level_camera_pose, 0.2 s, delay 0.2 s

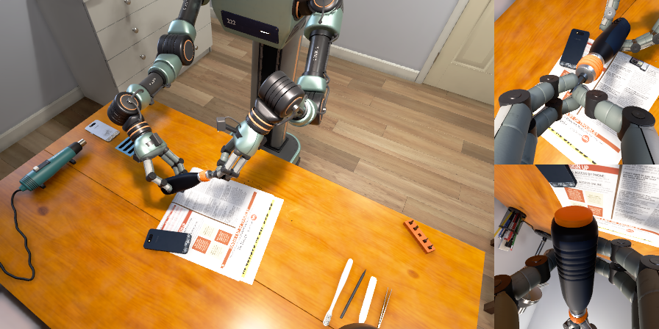R -182 664 465, 56 54 -63, 49 40 78, 29, tips 0 -24 145, 12 22 146, -12 21 146. L -54 572 433, -56 79 -25, -16 20 97, 0, tips 0 4 143, 12 -6 146, -12 -2 144. Camera 799, 2 78 62, 100 -2 0
R454666366556554437549540578029t500500500i500500500m500500500 L486643358444579475484520597000t500500500i500500500m500500500

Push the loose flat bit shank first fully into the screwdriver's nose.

R454666366556553437549540578014t500528489i500479493m500475489 Lt500490496i500511495m500506497
